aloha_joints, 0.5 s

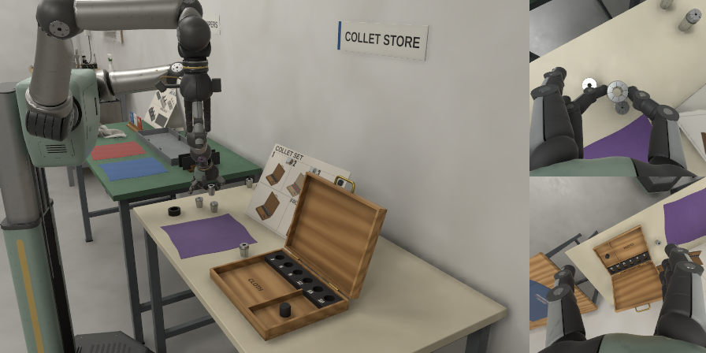R joints -16 147 12 84 -83 55 12, 481 -468 487, 0 0 -100, 0 100 0, 126, tips 0 -75 145, 23 74 147, 0 74 147, -23 74 147. L joints 101 1 -133 94 -82 0 -14, 517 187 94, 15 57 -81, 97 -24 1, 25, tips 0 22 145, 23 -78 145, 0 -21 146, -23 -81 144. Torso joints 791. Base. Camera 485 -1627 788, 13 93 -34, 99 -14 -1
[1.767, 0.014, -2.317, 1.638, -1.428, -0.005, -0.246, 0.20, 0.000, 0.022, 0.145, 0.023, -0.078, 0.145, 0.000, -0.021, 0.146, -0.023, -0.081, 0.144, -0.281, 2.561, 0.217, 1.459, -1.451, 0.955, 0.216, 1.00, 0.000, -0.075, 0.145, 0.023, 0.074, 0.147, 0.000, 0.074, 0.147, -0.023, 0.074, 0.147, 0.791, 0.000, 0.000, 0.000]

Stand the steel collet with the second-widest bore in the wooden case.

[1.765, 0.007, -2.316, 1.627, -1.430, 0.000, -0.253, 0.08, 0.000, 0.007, 0.140, 0.023, -0.078, 0.145, 0.000, 0.002, 0.137, -0.023, -0.081, 0.144, -0.290, 2.561, 0.211, 1.448, -1.448, 0.957, 0.207, 1.00, 0.000, -0.075, 0.145, 0.023, 0.074, 0.147, 0.000, 0.074, 0.147, -0.023, 0.074, 0.147, 0.791, 0.009, -0.017, -0.019]
